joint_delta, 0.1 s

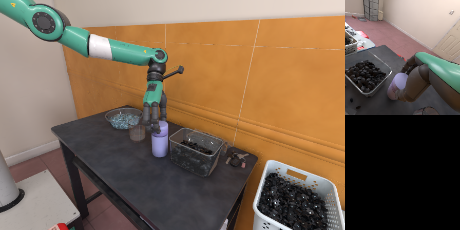R joints -55 50 29 -35 -94 130, 582 478 134, 17 7 -98, 35 -94 -1, 56, tips 22 18 153, 31 94 154, 5 94 154. Camera 980 58 428, -57 72 -40, 77 63 3

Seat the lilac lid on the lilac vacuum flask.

R501491518502491493488t500499500i500501500m500501500
